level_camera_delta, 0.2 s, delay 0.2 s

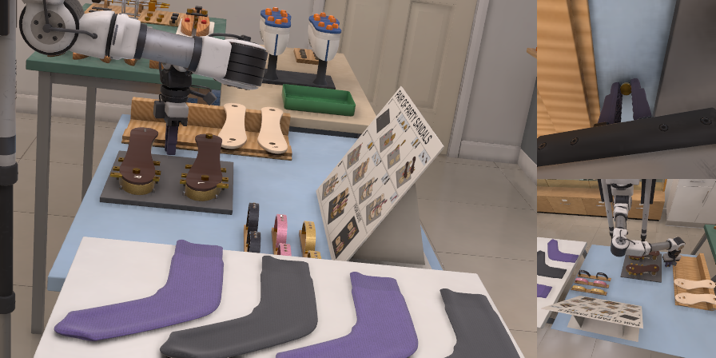R -157 672 1998, 0 100 0, 29 0 -96, 15. Base. Camera 687, 4 34 94, 99 -12 0

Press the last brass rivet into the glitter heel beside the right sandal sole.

R500503500500500500514 B500500500
